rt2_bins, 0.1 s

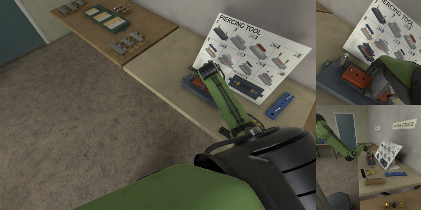R 487 -462 54, 1 -1 -100, 43 -90 1, 32, tips 14 21 124, 23 68 125, 5 68 125, -10 43 56. Base. Camera 110 -24 691, 48 -19 -86, -37 -93 0

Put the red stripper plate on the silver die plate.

0 128 128 129 128 128 128 171 128 126 128 128 130 128 128 130 128 128 128 128 128 128 128
